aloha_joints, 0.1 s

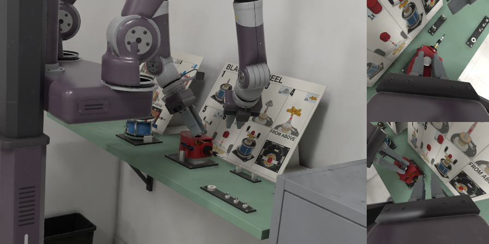R joints 19 20 47 101 89 44 18, 429 -153 146, 35 61 -71, 86 -50 0, 19. L joints -22 21 54 98 135 33 9, 394 -43 99, 30 -55 -78, -87 -49 1, 23. Torso joints 718. Base. Camera -615 -1272 511, 59 77 -24, 80 -59 8
[-0.392, 0.362, 0.943, 1.714, 2.359, 0.583, 0.149, 0.24, 0.331, 0.344, 0.815, 1.767, 1.545, 0.764, 0.310, 0.20, 0.718, 0.000, 0.000, 0.000]

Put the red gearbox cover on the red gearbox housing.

[-0.394, 0.374, 0.953, 1.699, 2.371, 0.589, 0.137, 0.00, 0.331, 0.344, 0.815, 1.766, 1.545, 0.764, 0.310, 0.20, 0.718, 0.000, 0.000, 0.000]
